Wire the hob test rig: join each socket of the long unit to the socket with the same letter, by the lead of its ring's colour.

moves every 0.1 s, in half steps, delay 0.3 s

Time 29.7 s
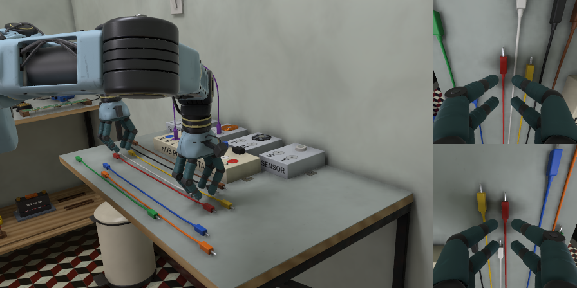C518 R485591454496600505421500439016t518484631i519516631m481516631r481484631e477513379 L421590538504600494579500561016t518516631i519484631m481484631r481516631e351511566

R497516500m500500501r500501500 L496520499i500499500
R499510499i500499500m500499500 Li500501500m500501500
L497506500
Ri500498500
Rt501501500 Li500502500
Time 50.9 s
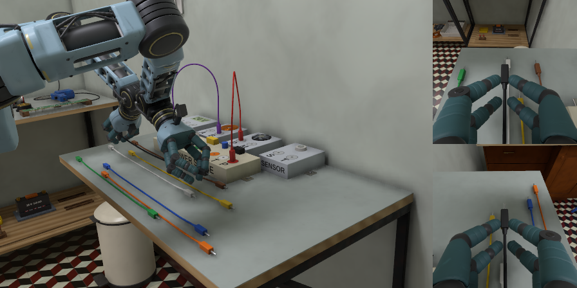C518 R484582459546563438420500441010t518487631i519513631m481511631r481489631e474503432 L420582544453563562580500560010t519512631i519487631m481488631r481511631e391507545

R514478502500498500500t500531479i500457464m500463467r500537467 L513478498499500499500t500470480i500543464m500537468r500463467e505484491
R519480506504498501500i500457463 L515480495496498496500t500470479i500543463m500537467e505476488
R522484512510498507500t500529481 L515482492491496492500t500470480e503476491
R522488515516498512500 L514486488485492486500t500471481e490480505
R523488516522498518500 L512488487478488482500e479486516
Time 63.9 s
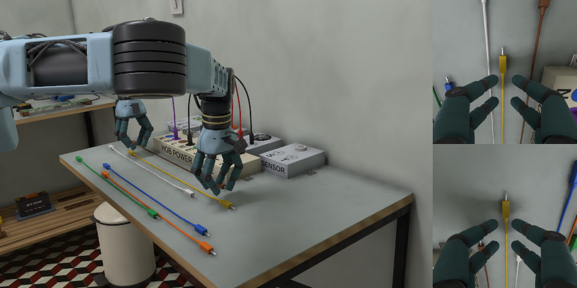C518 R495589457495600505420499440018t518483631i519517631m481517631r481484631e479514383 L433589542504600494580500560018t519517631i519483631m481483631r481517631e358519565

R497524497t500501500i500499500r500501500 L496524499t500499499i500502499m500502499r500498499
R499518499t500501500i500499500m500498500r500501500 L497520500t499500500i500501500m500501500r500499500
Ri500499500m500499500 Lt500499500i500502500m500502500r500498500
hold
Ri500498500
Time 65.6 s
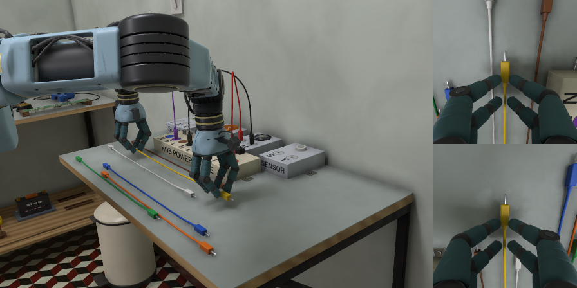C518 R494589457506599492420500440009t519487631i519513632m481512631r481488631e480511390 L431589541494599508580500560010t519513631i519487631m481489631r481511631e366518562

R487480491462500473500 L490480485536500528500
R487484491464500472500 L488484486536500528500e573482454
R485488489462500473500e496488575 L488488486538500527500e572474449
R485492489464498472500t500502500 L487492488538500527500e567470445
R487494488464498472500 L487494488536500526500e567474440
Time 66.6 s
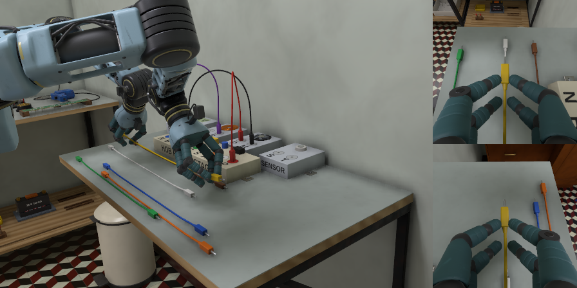C518 R490582452542572445420500440009t518488631i519512631m481512631r481488631e480506417 L427582537459573555580500560009t519513631i519487631m481489631r481511631e393508543

hold
hold
hold
hold
Rt500503499
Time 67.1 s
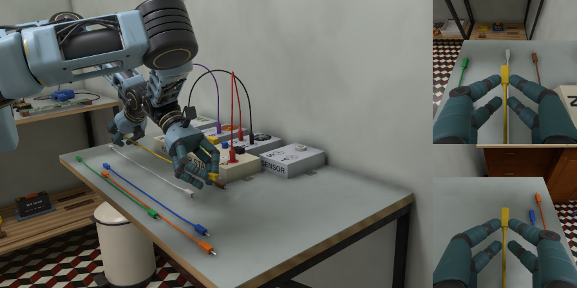C518 R489582451546563438420500440009t519488631i519512631m481512631r481488631e479507422 L426582536454563563580500560009t519513631i519487631m481489631r481511631e397508539

hold
L496500502
hold
Rt499503500
hold
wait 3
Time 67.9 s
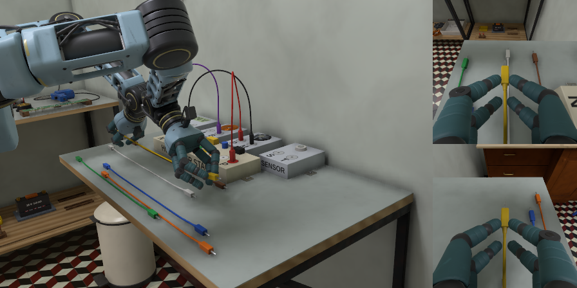C518 R489582451546563438420499440008t519488631i519512631m481512631r481488631e479507422 L425582536454563563580500560009t519513631i519488631m481489631r481511631e397508539

R501490501i500498499m500495500r500504500 L503490500t500496498i500506498m500504498r500495498
R507482501t501502499i500499500 L507482501t500486493i500521490m500519490r500480490
R513476504501502499500m500495500r500504500 L510476501497498500500t500475486i500536476m500534477r500466477
R516478507504502501500i500499500m500495500r500504500 L511478500496496499500t500469479i500544463m500538467r500462466e503482491
R519482512509502505500r500504500 L513482495490494493500e498472493
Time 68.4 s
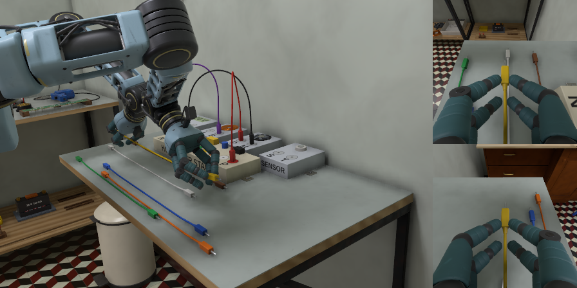C518 R489581451546563438420499440009t518488632i519513631m481510631r481489631e479507421 L426581536454563563580500560008t519512631i519488631m481490630r481509630e397507539

R520486516515502511500t500506498i500490496m500492496r500507497 L512484492484492488500i500544462m500537468e492474503
R522488518523502516500t500519490i500471484m500474483r500525484 L512486490478490482500t500471481e481478518
R522488520529504522500t500529481i500458468m500461466r500538467 L511486488472488477500
R521488522533504523500t500531478i500455462m500459461r500541462 L511488488469484471500
R522488523536506526500 L512486487466484469500
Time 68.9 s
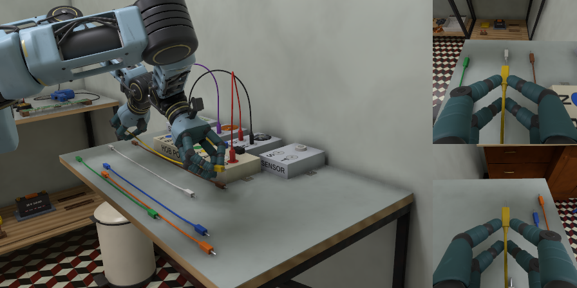C518 R494577453543568441419500441007t519490631i519513631m481505631r481493631e479505418 L429577536454569557578500562005t519510629i519489631m481495628r481504628e395502539

R524486525539506525500t500529480 L512486487466482469500
R526486525539506525500 L514486485466482469500
R528486529540508524500i500455461 L518486481469482466500
R531484531540512521500 L520486478470482464500e453508538
R531484537542516520500 L529484475473478464500e463512531
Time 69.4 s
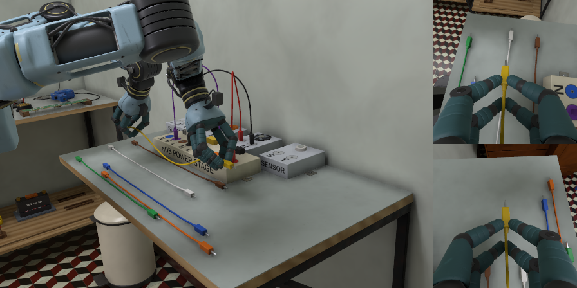C518 R498576458528586457417499444004t519492629i519512631m481504630r481495630e480504409 L432576533464586537572500570005t519510629i519489631m481495628r481504628e388500546

R531484540540520518500 L533484473475474466500
R528484543537522518500 L540484472479470467500
R527482544536526517500 L544484470482468467500
R526484546535528516500 L547484470482466467500
R526484546534530513500 L547486470483466468500
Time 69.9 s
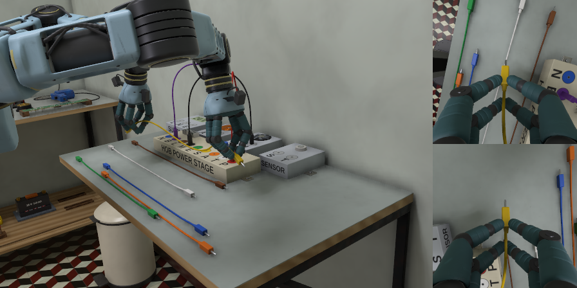C518 R505573467509598485411501454004t519492629i519512631m481504630r481495630e481506402 L438573527486598511559499581005t519510629i519489631m481495628r481504628e379501554

R524484544533530512500 L547486470483464468500
R524486544534532510500 L550488470486464468500
R526486546533534509500 L550488473486466468500
R527488544533536506500 L550488473487466466500
R527488544533536503500 L547490479490468466500
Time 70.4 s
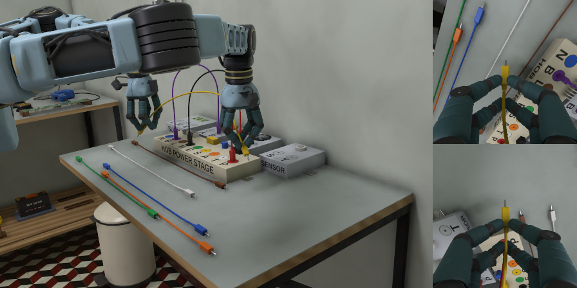C518 R510570476498600506404500471004t519492629i519512631m481504630r481495630e481508402 L448570521506600500539498592005t519510629i519489631m481495628r481504628e377502555

R527492541531538499500 L546492483492470465500i501544461
R527494536530540495500 L541494489495476468500
R525498532527542492500 L538498494496480469500
R522500526525542491500 L534500499498482470500
R521504522524542492500e500500489 L530504500499484472500
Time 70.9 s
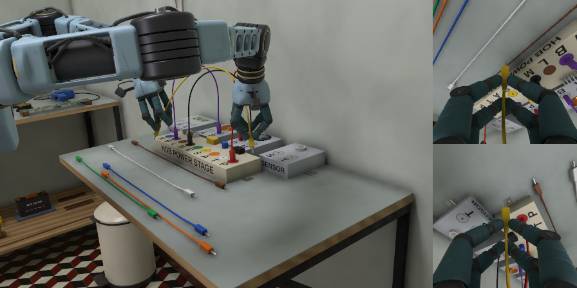C518 R516568486498595530400499496004t519492629i519512631m481504630r481495630e482511401 L460568516530595496514499599005t519510629i519489631m481495628r481504628e377502555

R520506519524544492500t499528481 L530506503500484473500e504504498
R520506519525544493500 L530508503502486474500
R521508522525542493500 L534510504502488474500t499472482i501544461
R522512523524540492500 L536512506501488476500
R524512527522536491500 L540514507499488480500
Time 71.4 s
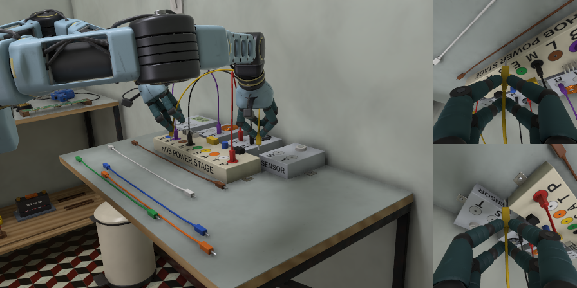C518 R522568492515588545404502527004t519492629i519512631m481504630r481495630e481512398 L468568516550587500501500600005t519510629i519489631m481495628r481504628e377504555

R525512532522532491500 L544514508498490482500
R527514536522524491500 L550516508498492485500
R530516539522518491500 L554516507497494486500
R528516537521514492500 L550514505497496489500e529520481
R525512532517510494500 L541512506494496492500
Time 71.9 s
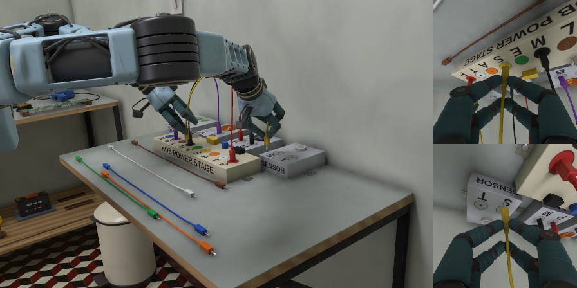C518 R528571499535577553417500555004t518492629i519512631m481504630r481495630e482513400 L478571517563577505491500600005t518510629i519489631m481495628r481504628e382508554

R516506521 L526506505497498494500
hold
Rt501528482i500455460
R497498500501500499500
Lt501472482i501544460
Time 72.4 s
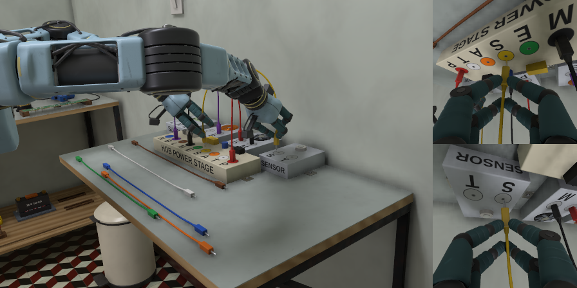C518 R534574505543569558421496562004t518492629i519512631m481504630r481495630e482517404 L487574518568574505488504599005t518510629i519489631m481495628r481504628e385511551

hold
hold
hold
hold
hold
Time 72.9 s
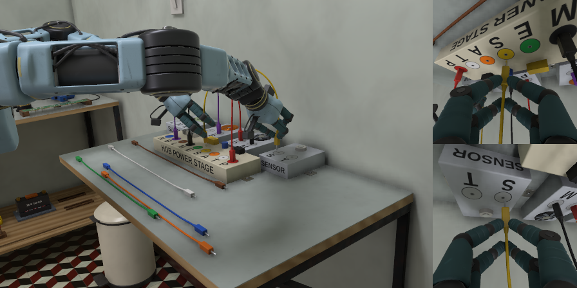C518 R534574506543568559422496562004t519492629i519512631m481504630r481495630e482517405 L488574518568573505488504599005t518510629i519489631m481495628r481504628e386512551

hold
R497498497503500497500 L497498500499500501500
R497498497507500493500 L497500500496500502500
R496498496510500493500 L497500500496500502500
R496500496511500491500 L497502500496500502500
R497500494511500491500 L497504500496500502500
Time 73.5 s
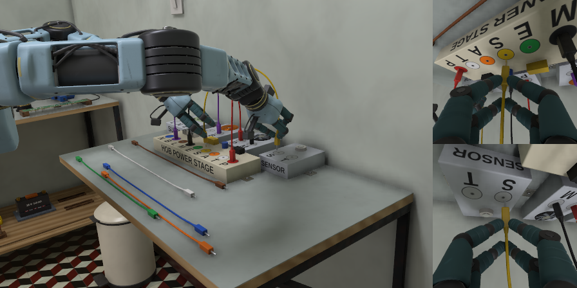C518 R535574506544567560421497562004t519492629i519512631m481504630r481495630e482517404 L488574518568574505488504599005t519510629i519489631m481495628r481504628e386512551

R496502496510500493500 L497506500496500502500
R497506497505500494500e500508497 L497508500
R496510499e500504506 L497512500499500501500
R497512500 L497514500
R497512500i500455459 L497512500
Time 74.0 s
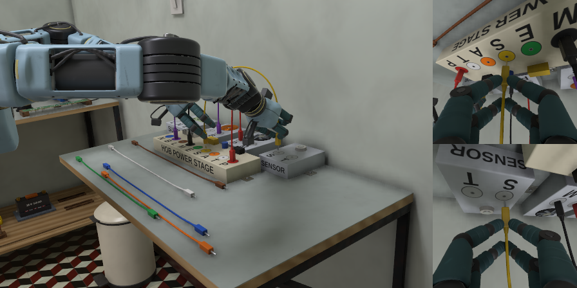C518 R535574505548560564421497562004t519492629i519512631m481504630r481495630e482520401 L488575518567574503488507599005t519510629i519489631m481495628r481504628e385512551

L496508499
hold
hold
Lt500472483i501544459
hold
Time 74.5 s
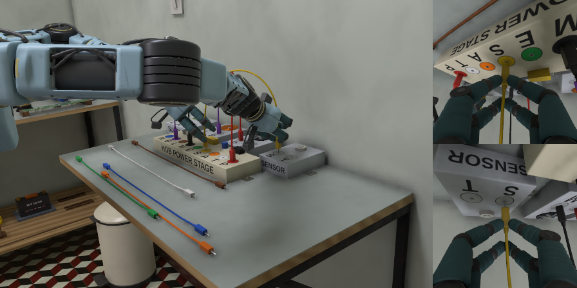C518 R534576505548560564421497562004t519492629i519512631m481504630r481495630e482521401 L487577518566575502488507599005t518510629i519489631m481495628r481504628e386513551

hold
R499502499 L500502500500500503500
R499504499501500501500
R499510499 L503506500499502504500
R500516500 L503512500
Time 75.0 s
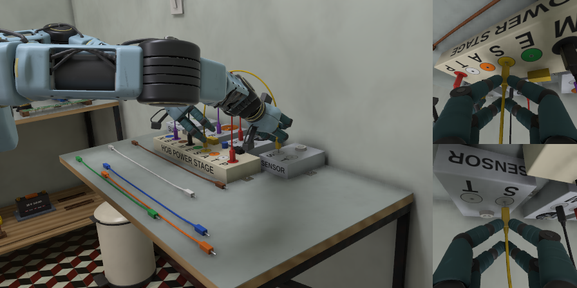C518 R534576505548560564421497562004t519492629i519512631m481504630r481495630e482521401 L487577518566575502488507599004t518510629i519489630m481495628r481504628e386513551

R501520501 L504518501500500503500
R503524503 L504522501
R503526503 L504524501
R503528503 L506526503
R504528504 L506524503
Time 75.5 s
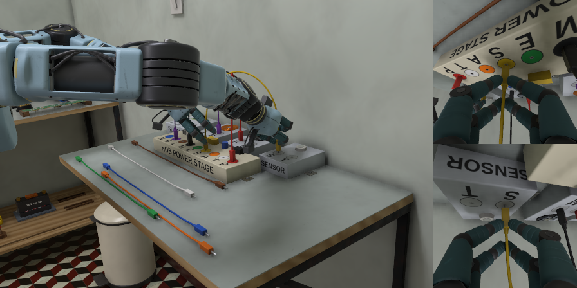C518 R535578505548559565421496562004t519492629i519512631m481504630r481495630e482522402 L488579518564576502488507599004t518510629i519490630m481495628r481504628e387514550

hold
Lt501471480i500543463
Rt500530479i500456462 L506518503
hold
hold
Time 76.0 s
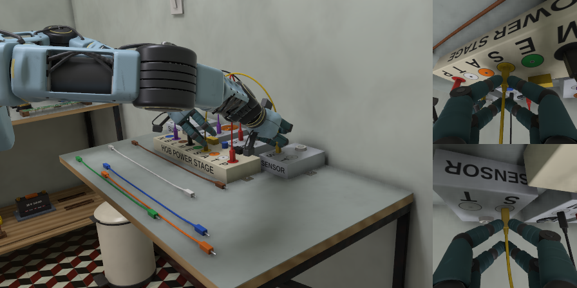C518 R535579505548559565421496562004t518491630i519512631m481504630r481495630e481523403 L488580518564576502488507599004t518510629i519490630m481495628r481504628e388515549

R503514503t501516492i500473485m500476484r500524485 L506514503t500484492i500526485m500521486r500479486
R503510503t501500500i500500499m500501500r500499500 L504510501t500500501i500499500m500499500r500501500
R503506503t500498500i500502500m500502500r500498500 L504506501t500502500i500498500m500498500r500502500
R500504500t500499500m500501500r500499500 L500502500t500501500m500499500r500501500
R487494485t500498500i500501500m500502500r500498500 L481494496t500502500i500499500m500498500r500502500
R469484463t500494501i500504500m500507500r500493500e500492459 L454484493t500506500i500495499m500493500r500507500
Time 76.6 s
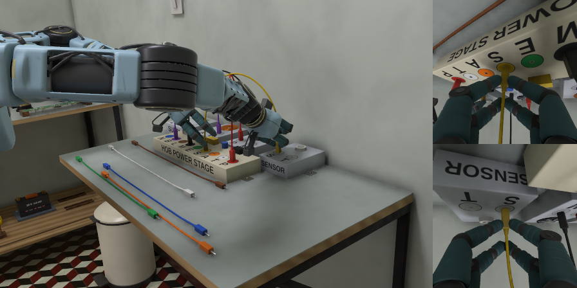C518 R535580505548560565421496562007t518490630i519514631m481505631r481493630e481523403 L488581519564577502488507599007t518511629i519488631m481494628r481506629e388515549

R454466446t500491501i500508500m500512500r500490500e496482436 L430468490t500508501i500494500m500491501r500510501e457474531
R448452438497498500500t500493501i500506500m500511500r500490500 L419452490500502500500t500506501m500491502r500510502e449464534
R454446441489488503500i500502500m500508500r500493501 L423446489503510503500m500493502r500507502
R461450448481478509500m500504500 L432450488503518506500t500501501
R472460460474470511500 L446460488506526508500m500497501r500503501
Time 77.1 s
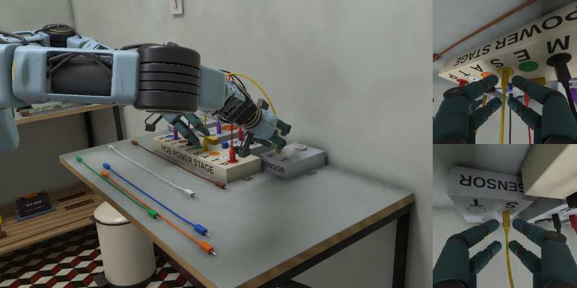C518 R530576498548560564421497562023t518482631i519521631m481516631r481484630e481521393 L480577517564576502488507599022t518519630i519481631m481485629r481515630e381512554

R476468470471466514500 L456468492505528510500
R478474477469464512500 L463476493506528511500
R477480481469462512500i500499500m500499500r500501500 L464480494506530511500t500499500r500499500
R470486483471462511500t500505498i500491497m500491497r500509497 L463486496507530510500t500494498i500509498m500509497r500490497
R460490484472462509500t500502500i500497500m500497500r500502500 L456492500506532511500t500497500i500503500m500502500r500497500e476488508
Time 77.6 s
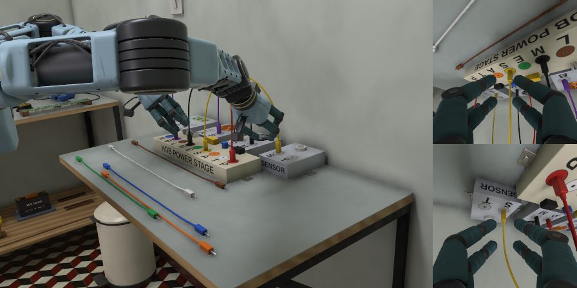C518 R523569489531573560411500546024t518481631i519521631m481520631r481480631e479512386 L468569515560580495504503600024t518520631i519480631m481481631r481520631e373505558

R448496482473460508500t500507498i500489496m500489496r500512496 L448498515508532512500t500493498i500512496m500513496r500488496e462488514
R440502482473460505500t500498501i500502501m500502501r500499501 L437502529509534514500t500502501i500499501m500498501r500501501
R433504481476458502500t500505498i500491497m500491497r500509497 L428506545510534515500t500502501i500497501r500503501
R429506483476458499500t500497501i500504502m500505502r500494502 L423508557511534518500r500506502
R427508481477458498500m500504502 L419510567511536518500i500497501
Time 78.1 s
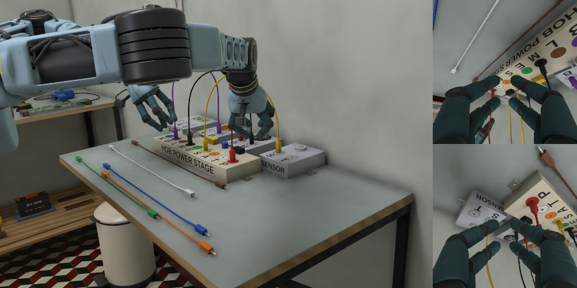C518 R515567485511586550402501519011t518486630i519513629m481512629r481488629e480510387 L459567516551585487527499596010t518514630i519488629m481489629r481511629e366503561

R424512481477458498500 L416510572511536518500
R424514481479458497500r500497501e500486508 L415512577512536519500
R424514481479456497500e502490513 L414514578512534519500
R424516481479456497500e502490513 L412516582513534521500
R423518480480456495500 L412520585513534521500
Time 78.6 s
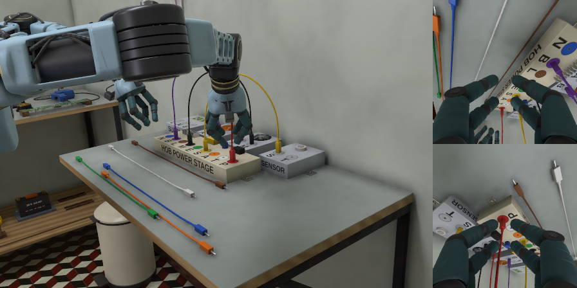C518 R499570481499593536401503488017t518483631i519516631m481516631r481483631e480508388 L442569530536591482551496586018t518517631i519483631m481483631r481517631e351505565

R423520480480458495500 L413522588515534522500
R423524480480458495500 L413526588516534521500
R426530483479460494500 L414530587518532522500
R431540483479462494500 L421538579518530522500e472506498
R449554488480472492500 L443554559516520521500
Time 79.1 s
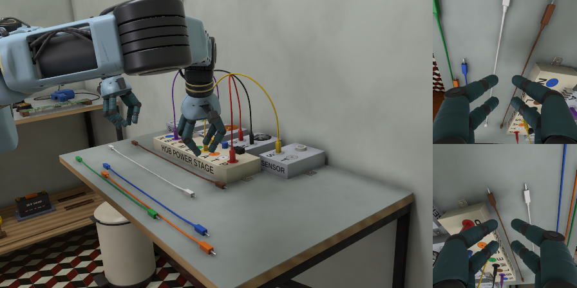C518 R485573477494597523408503460018t518483631i519516631m481517631r481483631e480507389 L425573546521596484569497572018t518517631i519483631m481483631r481517631e340507566

R471564493484484493500 L466566534515512516500
R487562496488494495500 L485562513
R496550499 L494550503507502507500
R499530499 L499530499
hold
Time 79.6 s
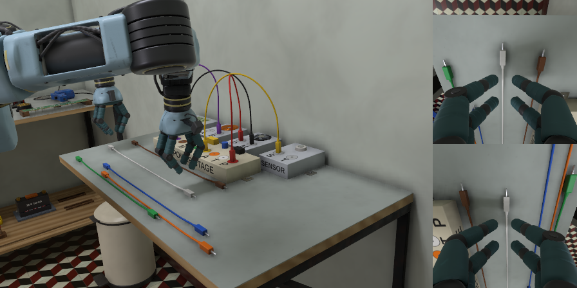C518 R474585474496600506419500441018t518483631i519516631m481517631r481483631e481508397 L412585559505600492581500559018t518517631i519483631m481483631r481517631e335510566

hold
hold
hold
hold
hold
L500498497
